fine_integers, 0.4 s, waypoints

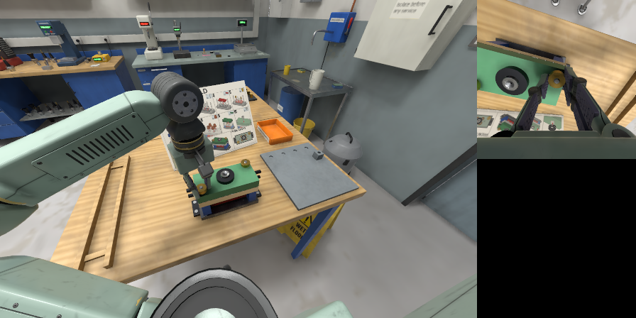R 526 -19 144, 0 0 -100, -26 97 0, 27. Base. Camera 235 -27 496, 69 -24 -68, -33 -94 0
52572,-1944,14411,-4086,31104,-57,2736,0,0,0

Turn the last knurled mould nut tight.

52434,-2009,14406,10102,29710,-88,2117,-8,-17,-1
